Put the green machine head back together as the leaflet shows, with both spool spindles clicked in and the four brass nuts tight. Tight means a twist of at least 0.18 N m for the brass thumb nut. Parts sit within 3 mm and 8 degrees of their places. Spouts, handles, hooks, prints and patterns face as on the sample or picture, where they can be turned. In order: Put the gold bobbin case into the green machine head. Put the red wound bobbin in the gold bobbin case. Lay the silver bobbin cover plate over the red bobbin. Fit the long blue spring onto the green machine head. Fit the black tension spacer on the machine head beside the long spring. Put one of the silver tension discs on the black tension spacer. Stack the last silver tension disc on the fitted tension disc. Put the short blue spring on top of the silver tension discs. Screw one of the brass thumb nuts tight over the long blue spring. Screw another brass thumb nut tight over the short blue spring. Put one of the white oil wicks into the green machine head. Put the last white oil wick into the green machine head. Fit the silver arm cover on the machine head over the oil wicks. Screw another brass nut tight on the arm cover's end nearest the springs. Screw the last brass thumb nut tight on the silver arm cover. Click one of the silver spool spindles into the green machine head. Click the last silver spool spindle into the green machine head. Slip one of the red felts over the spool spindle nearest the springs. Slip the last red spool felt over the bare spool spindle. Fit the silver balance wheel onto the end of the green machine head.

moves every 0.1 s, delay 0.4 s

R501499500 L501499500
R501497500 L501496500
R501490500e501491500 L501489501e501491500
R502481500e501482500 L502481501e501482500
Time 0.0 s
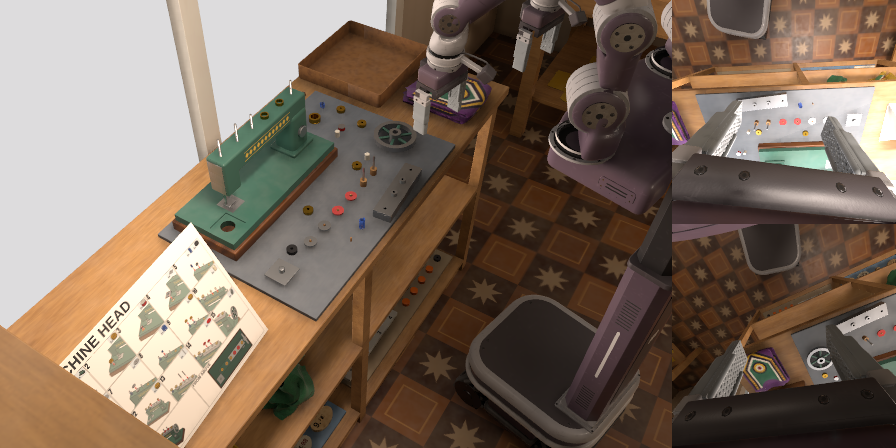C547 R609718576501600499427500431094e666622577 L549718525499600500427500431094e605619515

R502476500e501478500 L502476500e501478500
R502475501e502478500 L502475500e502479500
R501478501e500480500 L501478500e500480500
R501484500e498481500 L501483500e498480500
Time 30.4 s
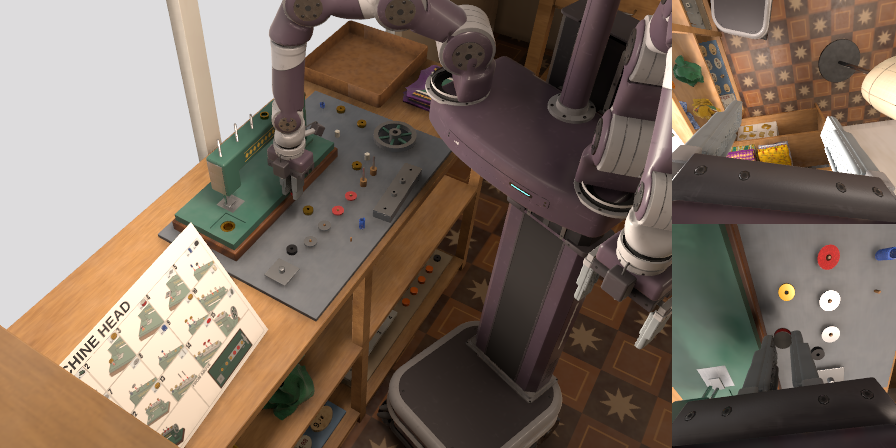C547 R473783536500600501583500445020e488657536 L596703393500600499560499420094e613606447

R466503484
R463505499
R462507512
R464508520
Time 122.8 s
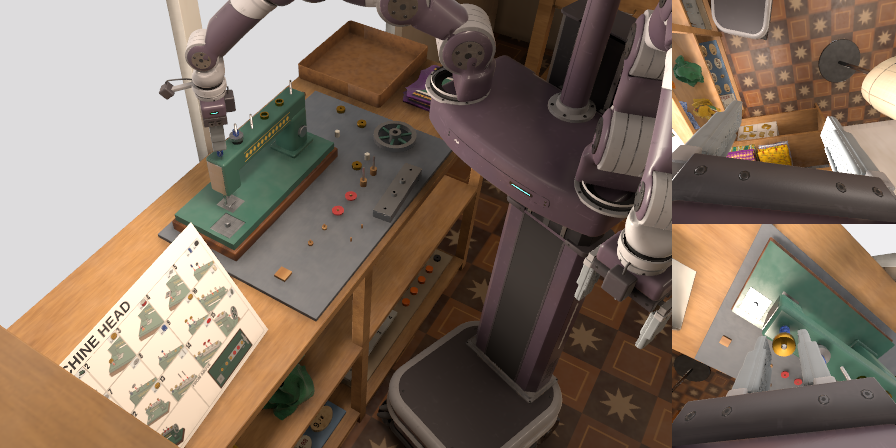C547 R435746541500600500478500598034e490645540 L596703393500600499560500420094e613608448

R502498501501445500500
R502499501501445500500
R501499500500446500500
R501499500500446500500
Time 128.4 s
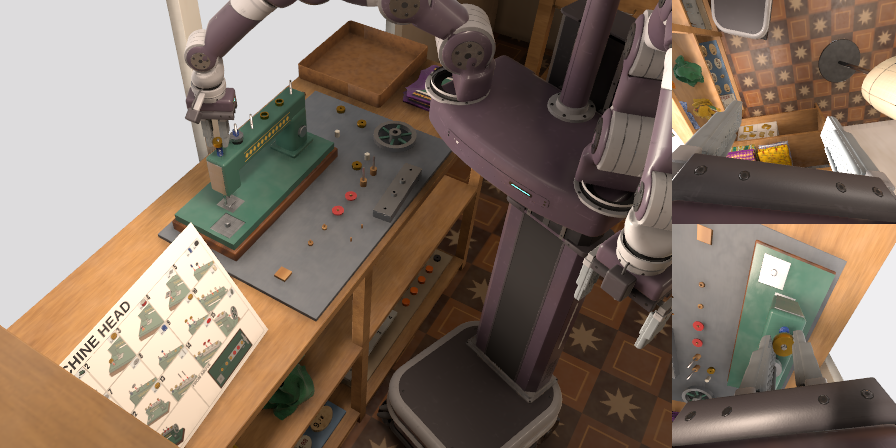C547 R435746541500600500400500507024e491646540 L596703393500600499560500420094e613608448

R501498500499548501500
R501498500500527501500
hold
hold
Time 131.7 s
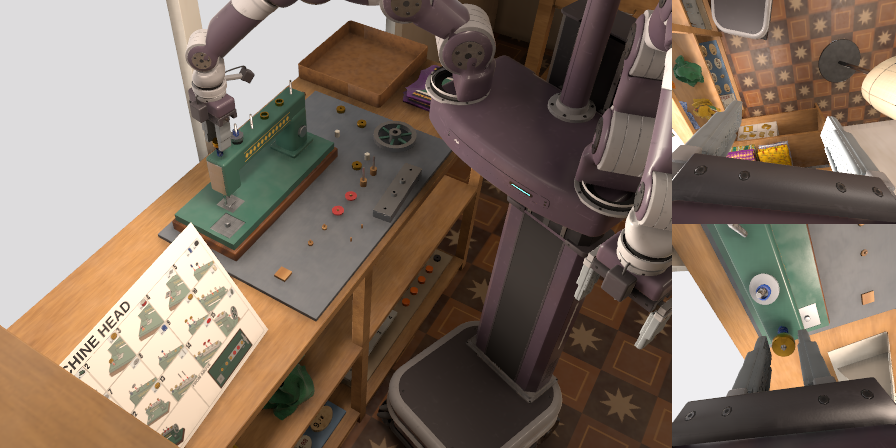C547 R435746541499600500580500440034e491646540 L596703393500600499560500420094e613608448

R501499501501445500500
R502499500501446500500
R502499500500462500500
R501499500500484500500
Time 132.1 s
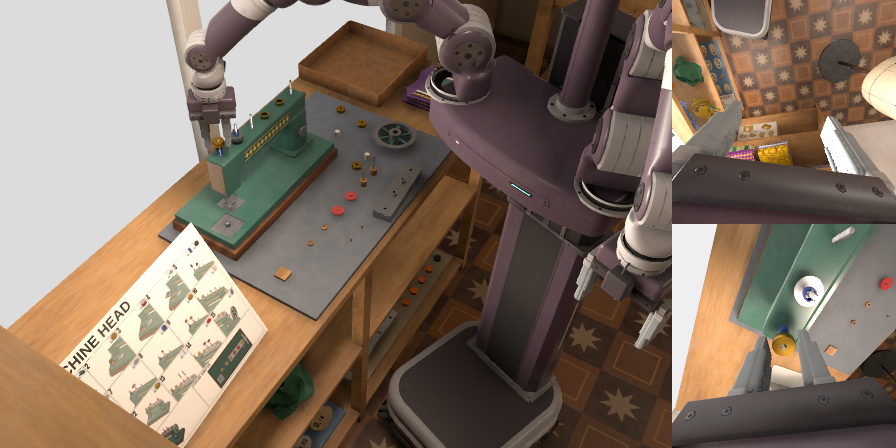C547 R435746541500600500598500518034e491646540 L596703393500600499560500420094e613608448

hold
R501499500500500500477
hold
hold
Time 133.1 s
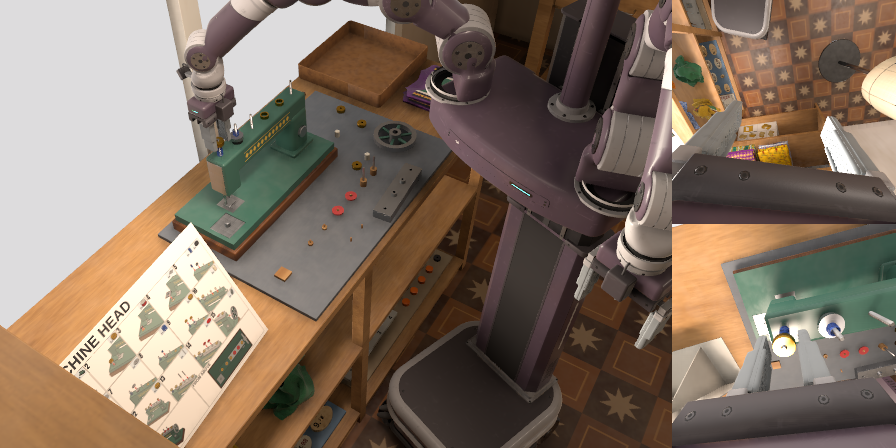C547 R435746541500600500558500582034e491646540 L596703393500600499560500420094e613608448

R502498500500517501500
R502498500499539500500
R502498500499551500500
R501498500499554501500
R501498500499555501500
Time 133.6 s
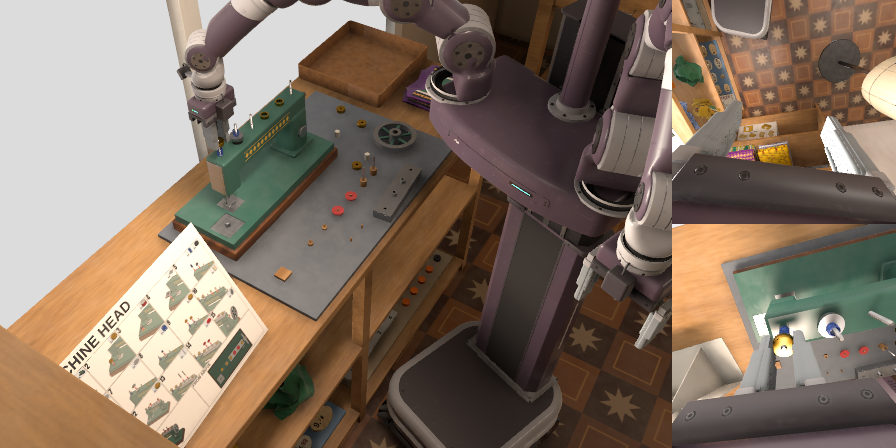C547 R435746541500600500558500581023e491646540 L596703393500600499560500420094e613608448

R501498500499555501500
R501498500499555500500
R501498500499555500500
R501498500499555501500
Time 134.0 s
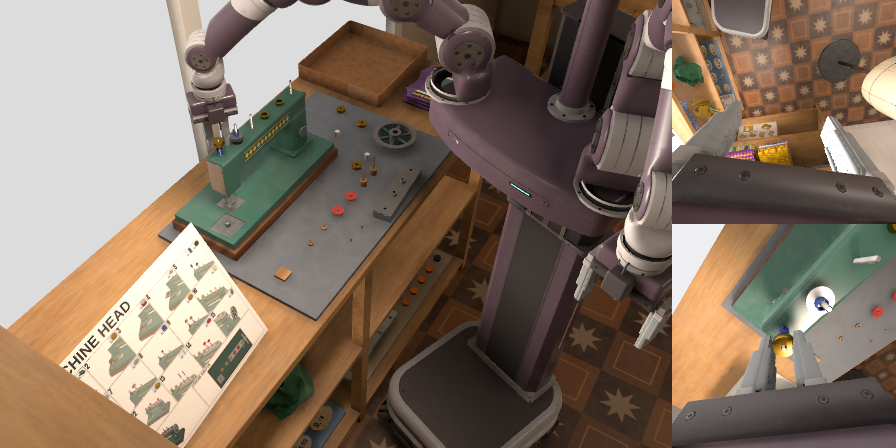C547 R435746541500600500597500525024e491646540 L596703393500600499560500420094e613608448

R501498500499555501500
R501498500499555500500
R501498500499555500500
R501498500499555500500
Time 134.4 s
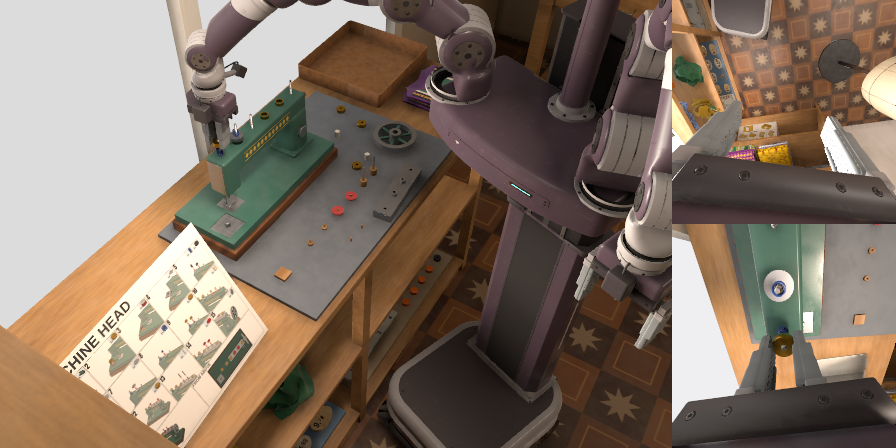C547 R435746541500600500583500444024e491646540 L596703393500600499560500420094e613608448

R501498500499554501500
R501498500499554501500
R501498500499555501500
R501498500499555501500
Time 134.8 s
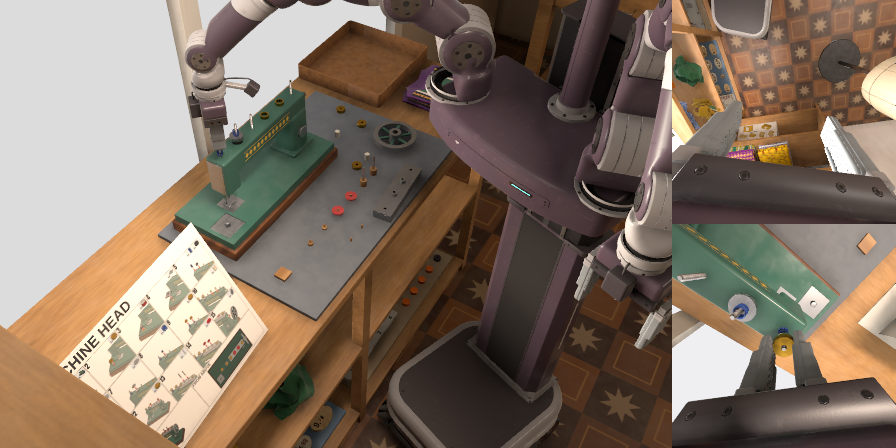C547 R435746541500600500514500401024e491646540 L596703393500600499560500420094e613608448

R501498500499555501500
R501498500499555501500
R501498500499555501500
R501498500499555501500
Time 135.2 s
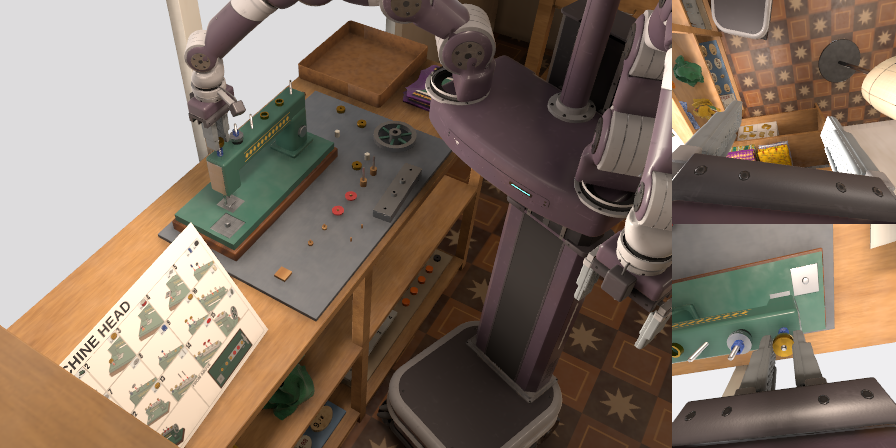C547 R435746541500600500436500423024e491647540 L596703393500600499560500420094e613608448

R501498500499555501500
R501498500499555501500
R501498500500554501500
R501498500500555501500
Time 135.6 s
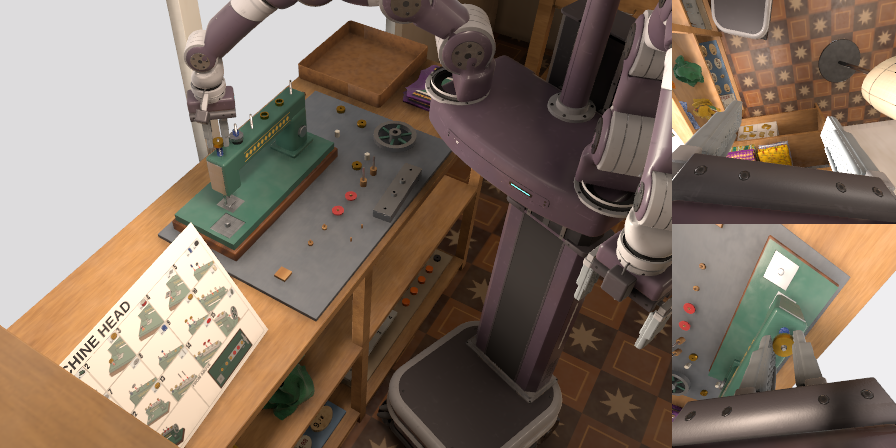C547 R435746541501600500400501496024e491647540 L596703393500600499560500420094e613608448

R501498500500554501500
R502498500500538501500
R502498500500516501500
hold
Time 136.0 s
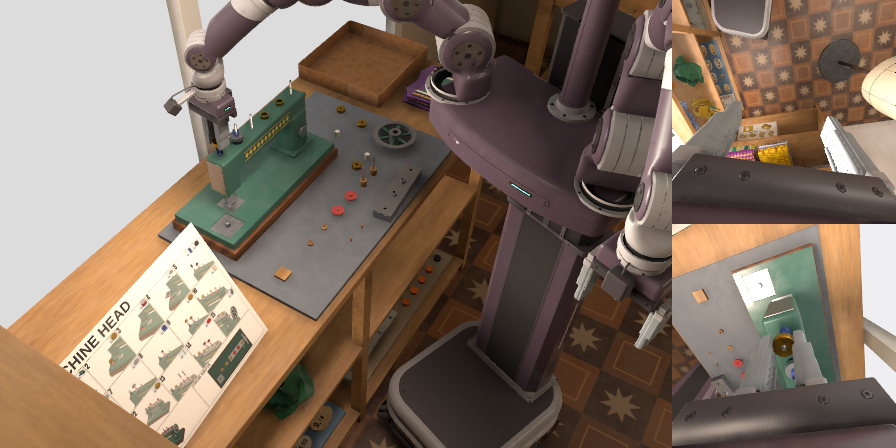C547 R435746541500600500430501572024e491647540 L596703393500600499560500420094e613608448

hold
hold
hold
hold
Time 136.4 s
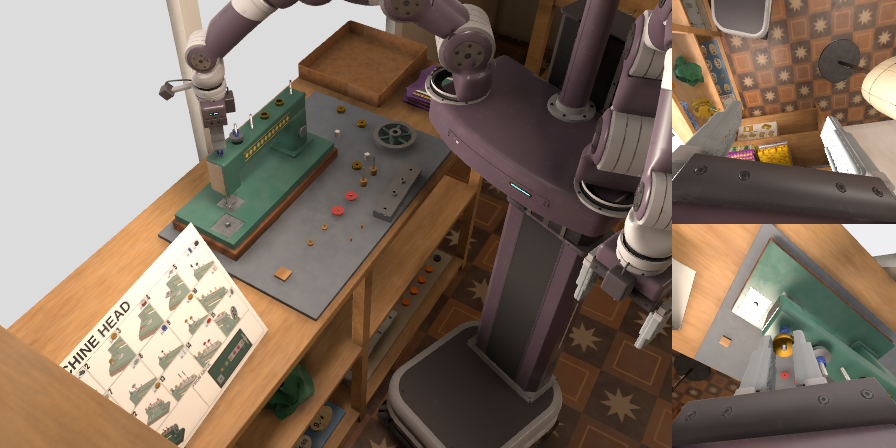C547 R435746541500600500478500598024e491646540 L596703393500600499560500420094e613608448

hold
R502498500500500500510
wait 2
R502498500
R501499500500493500500
R501499500500472500500
R501499500500453500500
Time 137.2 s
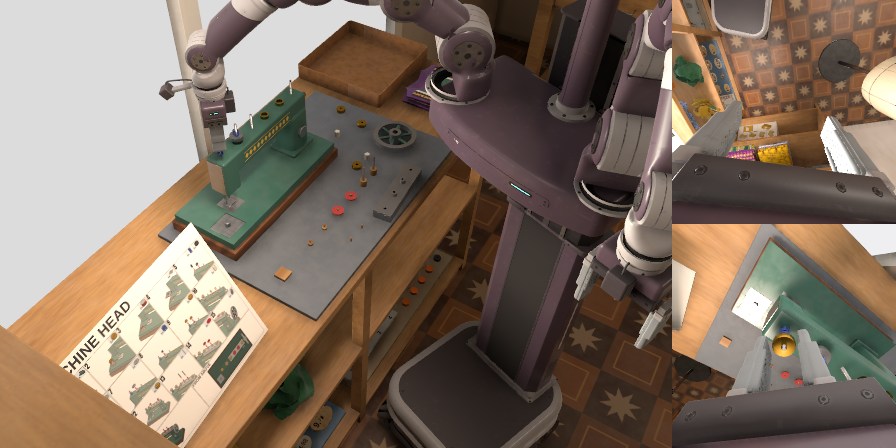C547 R435746541500600500478500598034e491646540 L596703393500600499560500420094e613608448

R502499500500447500500
R502499501501446500500
R501499501501445500500
R501499500500445500500
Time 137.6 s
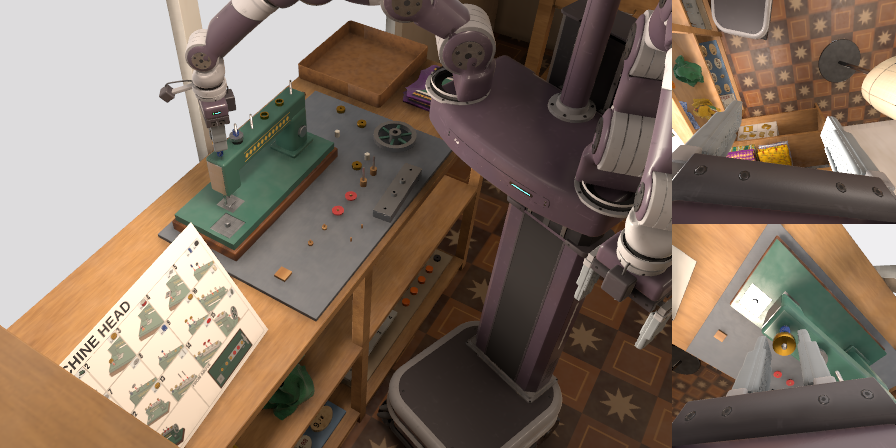C547 R436746541500600500469500595034e491646540 L596703393500600499560500420094e613608448

R501499500500445500500
R502498500501445500500
R502498500501445500500
R501499500500445500500
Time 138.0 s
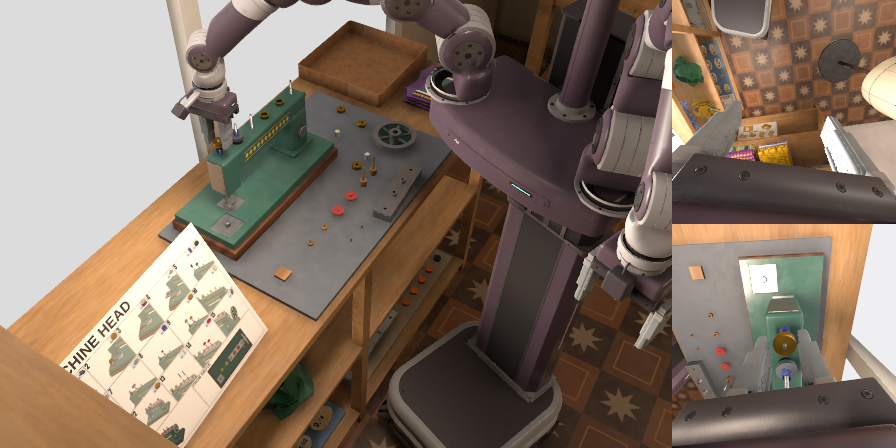C547 R436746541500600500406500533034e491646540 L596703393500600499560500420094e613608448

R501499500500445500500
R501499500501446500500
R501499500501446500500
R502499500501445500500
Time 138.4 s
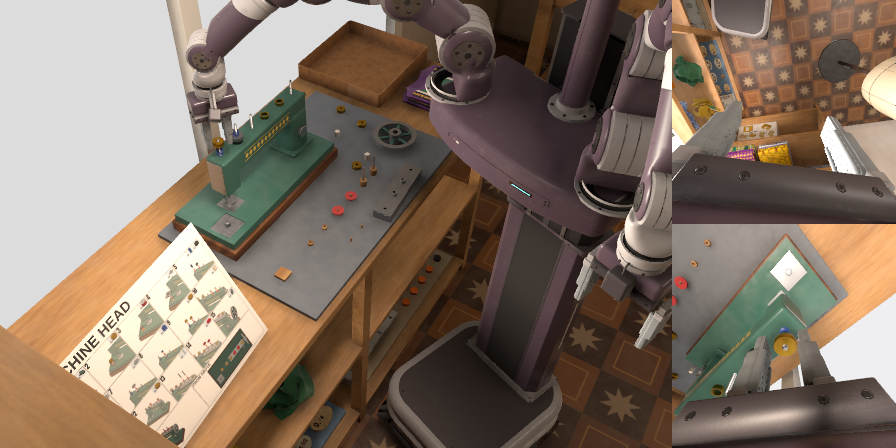C547 R436746541500600500412500452034e492646540 L596703393500600499560500420094e613608448

R502499500501445500500
R501499500501445500500
R501499500501445500500
R501499500501445500500
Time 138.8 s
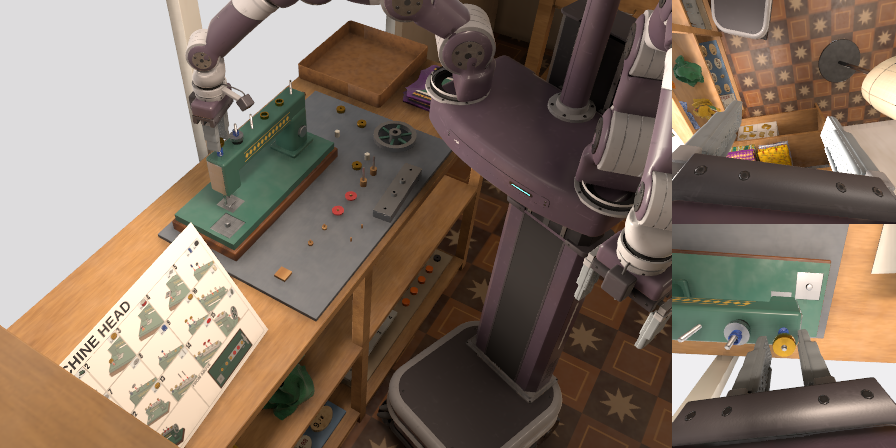C547 R435746541500600499477499403034e491646540 L596703393500600499560500420094e613608448

R501499500501445500500
R502499501501446500500
R502498501501446500500
R501498500501445500500
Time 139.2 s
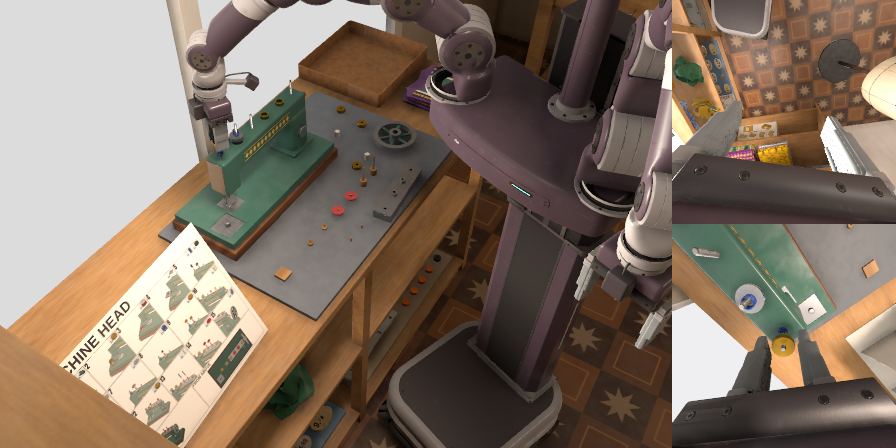C547 R436746541499600500557500418034e491646540 L596703393500600499560500420094e613608448

R501499500500445500500
R501499500500445499500
R501499500501445500500
R501499500501452501500
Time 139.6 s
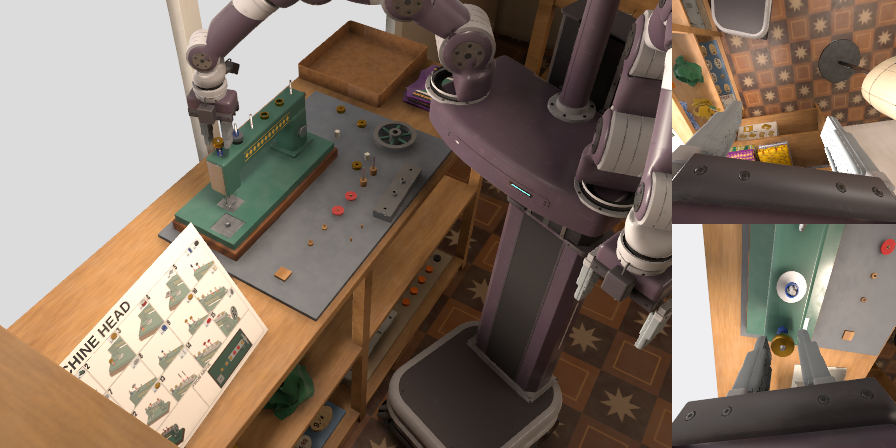C547 R436746541499600500597500477034e492646540 L596703393500600499560500420094e613608448

R502499500500473500500
R502499500500492500500
hold
R501499500500500500477
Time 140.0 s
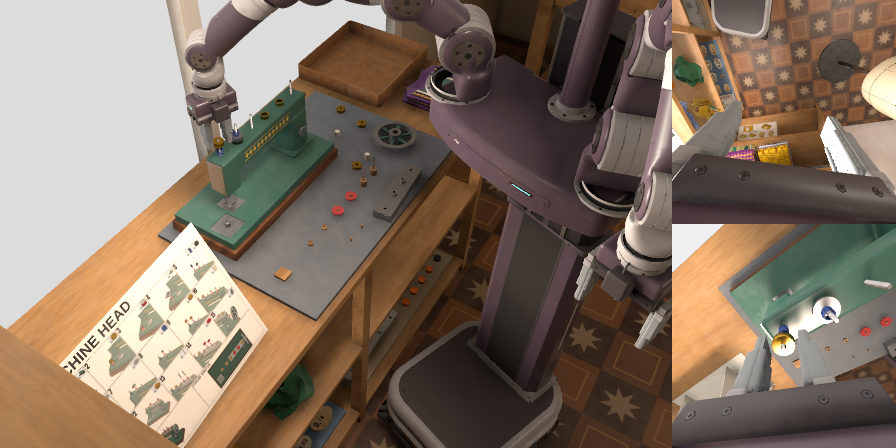C547 R435746541500600500576500565034e491647540 L596703393500600499560500420094e613608448

hold
hold
hold
R501498501500507500495
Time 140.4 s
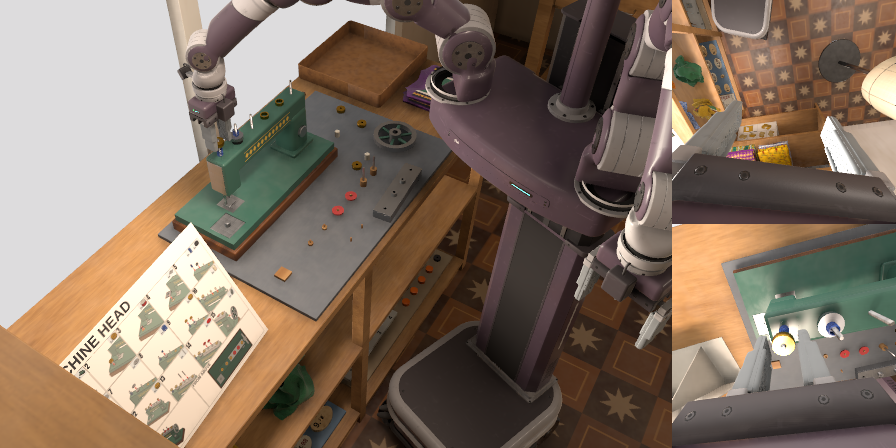C547 R436746541500600500558500582034e491646540 L596703393500600499560500420094e613608448

R501498501500528500500
R501498501500546500494
R502498501499553501500
R502498501499554501500
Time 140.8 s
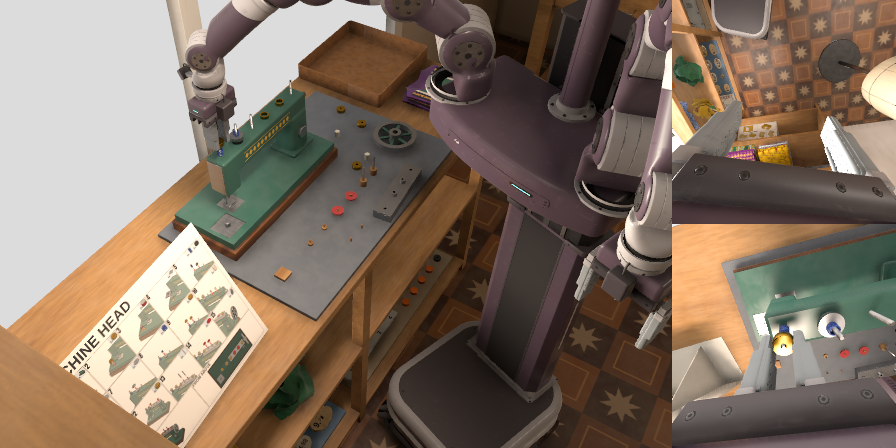C547 R436746541500600500559500581023e491647540 L596703393500600499560500420094e613608448

R502498501499554500500
R502498501500554500500
R502498501500554500500
R503498501499554500500
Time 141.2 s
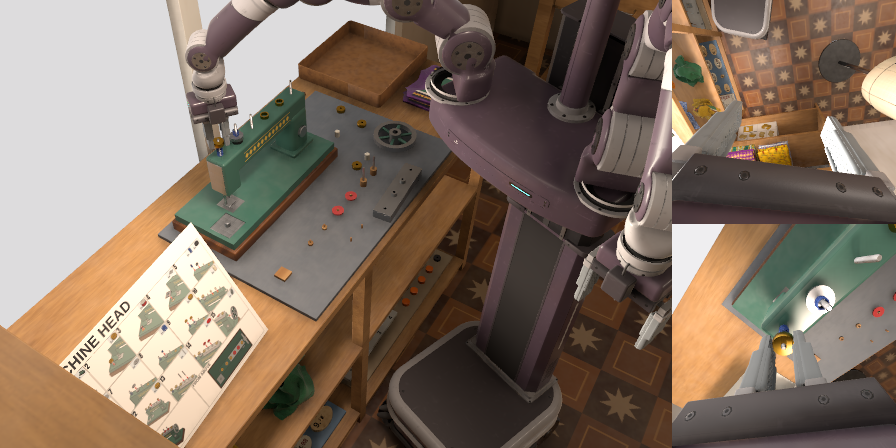C547 R435746541499600499597501526024e491646540 L596703393500600500560500420094e613608448

R503498501499555500500
R503498501499555500500
R503498501499554500500
R503498501499554500500
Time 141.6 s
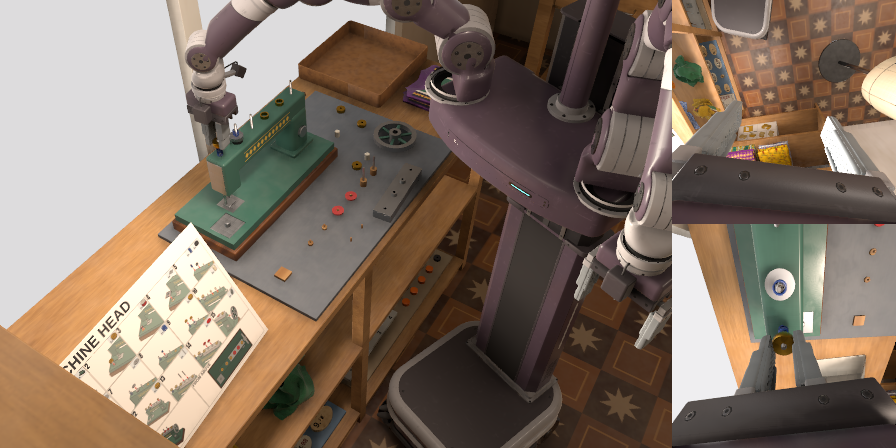C547 R435746541500600500584500446024e491646540 L596703393500600499560500420094e613608449

R504498500499554500500
R504498500499554500500
R504498500498554500500
R503498500498554500500
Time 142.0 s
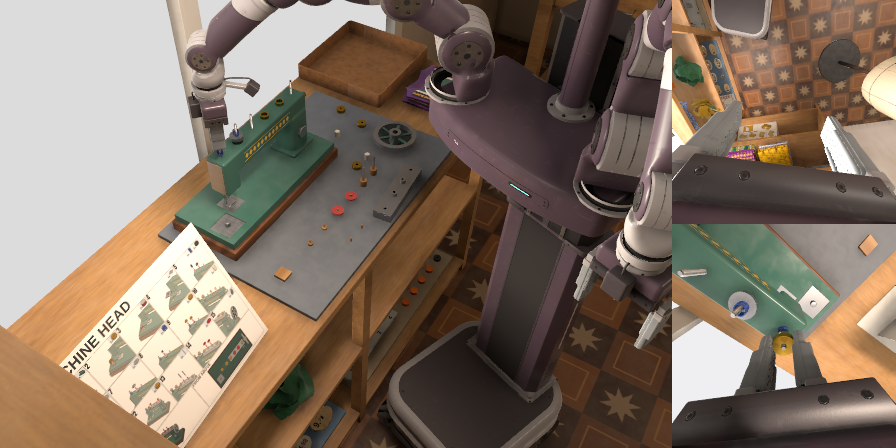C547 R435746541499600500517500401024e492646540 L596703393500600499560500420094e613608449

R503498500499554500500
R503498499499554500500
R503498499499554500500
R503498499499554500500
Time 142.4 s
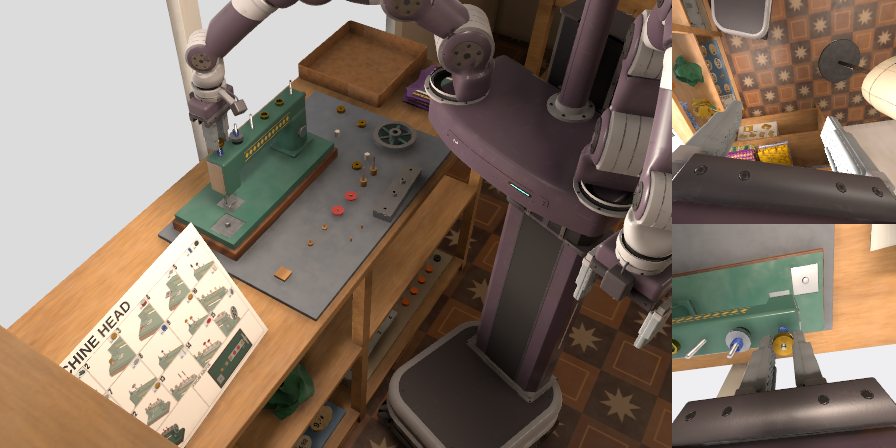C547 R435746541499600500448500415024e492646540 L596703393500600499560499420094e613608449

R503498499499554501500
R502498499499555501500
R502498499499554500500
R502498499499547500500
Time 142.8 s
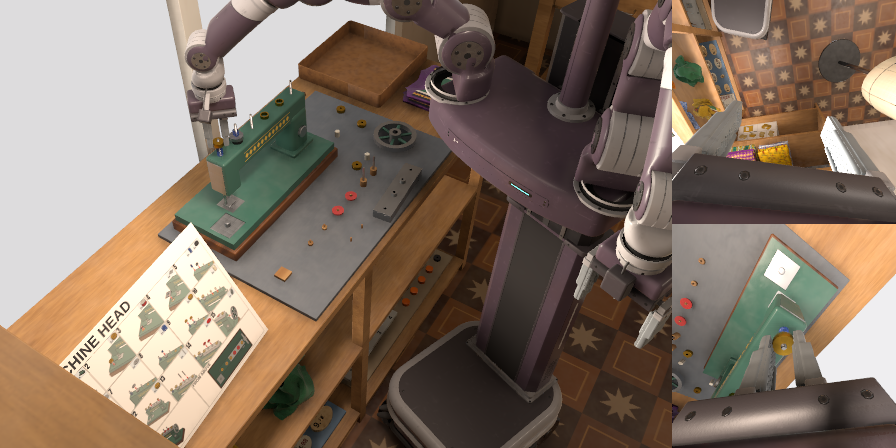C547 R435746541500600500400500491024e491647540 L596703393500600499560500420094e613608448

R502498499499527501500
R502498500500510501500
R502498500
hold
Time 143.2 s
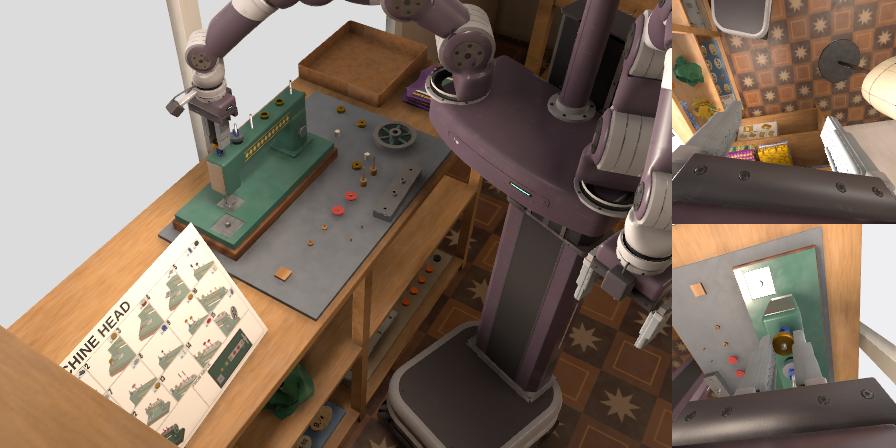C547 R435746541500600500419500559024e491647540 L596703393500600499560500420094e613608448

R502498500500500500512
hold
R502497500500499500500
R502493500
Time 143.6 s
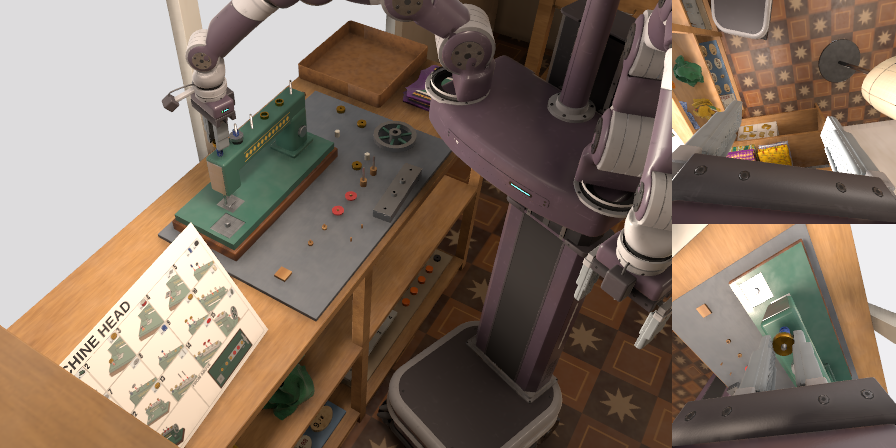C547 R435746541499600500435500576024e492646540 L596703393500600499560500420094e613608448

R502489500
R504485500500499500500
R509484501500497500500
R518489502500493500500
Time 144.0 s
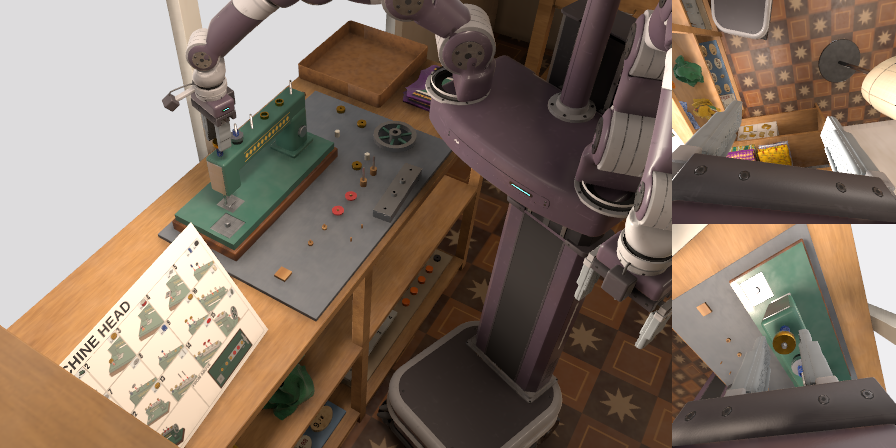C547 R436745541500600500435500576036e492646540 L596703393500600499560500420094e613608448

R525495503500489500500e510480502 Le500501500
R532499504500486499500
R536501507500484499497
R536506510500483500500
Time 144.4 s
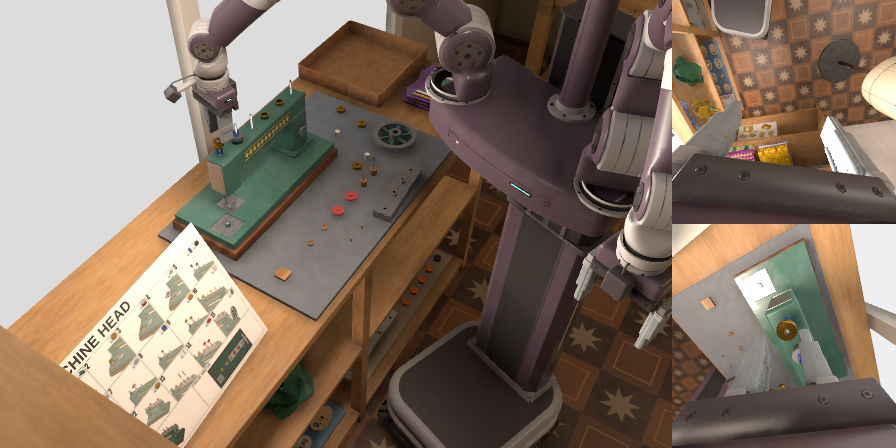C547 R438740541499600500432500573036e494642540 L596703393500600499560500420094e613608448

R534512513500482500500
R530518516500482499500
R527521518501482499500
R526523519501482500500
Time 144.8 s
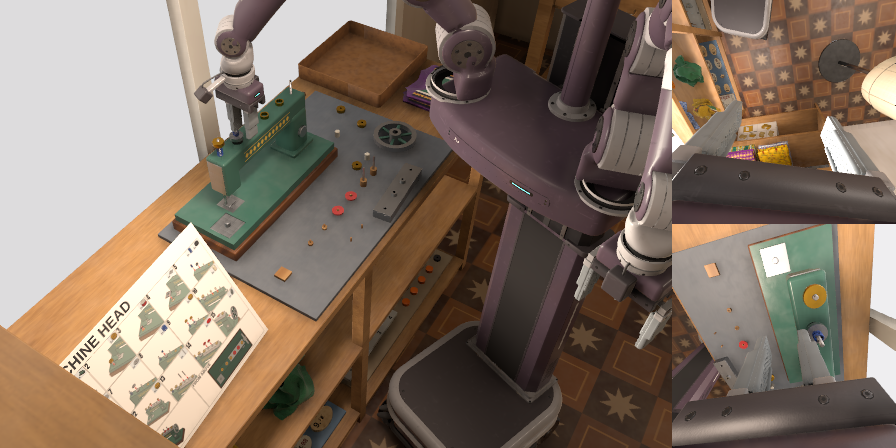C547 R452740543499600500417500556033e500633541 L596703393500600499560500420094e613608448

R527524519500482500500
R527525520500483499500
R527525520501483499500
R526524520501482500500
